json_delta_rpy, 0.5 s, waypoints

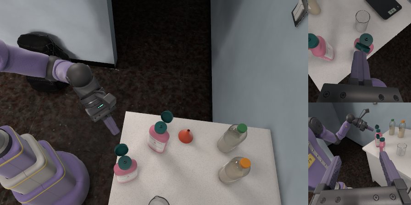R 349 -121 442, -15 99 -7, 98 15 -10, 68. L 344 348 274, 79 3 -62, 2 -100 -2, 0. Camera 591 239 898, -35 35 -87, 63 78 7

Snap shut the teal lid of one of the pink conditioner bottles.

{"right": {"position": {"x": -0.1, "y": 0.0, "z": 0.0}}, "left": {"position": {"x": 10.6, "y": -1.5, "z": -56.8}, "rotation": {"roll": 0.2, "pitch": 1.6, "yaw": 1.3}}}
